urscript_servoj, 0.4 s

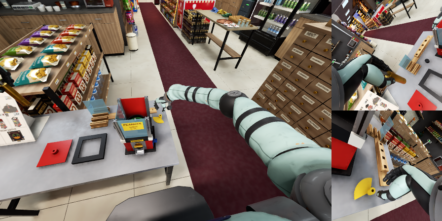R joints 72 30 -85 50 114 -37 -15, 620 -96 87, -1 0 -100, 67 74 -1, 29, tips 13 19 105, 18 59 105, 3 60 105. L joints 85 98 -68 98 122 -72 27, 501 400 432, 0 0 -100, -97 26 0, 12, tips 13 -26 105, 18 -52 105, 3 -49 105. Torso joints 303. Base. Head -12 45. Camera 109 -15 669, 64 -15 -75, -21 -98 2
servoj([1.2612, 0.5285, -1.4835, 0.8697, 1.9936, -0.6434, -0.2688]) # right
rq_move(164) # right
set_thumb([0.013, 0.019, 0.105]) # right
set_index([0.018, 0.059, 0.105]) # right
set_middle([0.003, 0.060, 0.105]) # right
servoj([1.4855, 1.7043, -1.1805, 1.7114, 2.1325, -1.2593, 0.4792]) # left
rq_move(217) # left
set_thumb([0.013, -0.026, 0.105]) # left
set_index([0.018, -0.052, 0.105]) # left
set_middle([0.003, -0.049, 0.105]) # left
set_torso([0.303])
set_base([0.000, 0.000, 0.0000])
set_head([-0.2084, 0.7865])

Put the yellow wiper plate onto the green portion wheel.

servoj([1.2309, 0.4778, -1.4602, 0.7900, 1.9890, -0.6270, -0.3258]) # right
servoj([1.4866, 1.7036, -1.1800, 1.7103, 2.1342, -1.2613, 0.4796]) # left
rq_move(255) # left
set_thumb([0.015, -0.041, 0.100]) # left
set_index([0.017, -0.039, 0.101]) # left
set_middle([0.003, -0.048, 0.104]) # left
set_base([0.000, 0.000, 0.0002])
set_head([-0.2058, 0.7865])
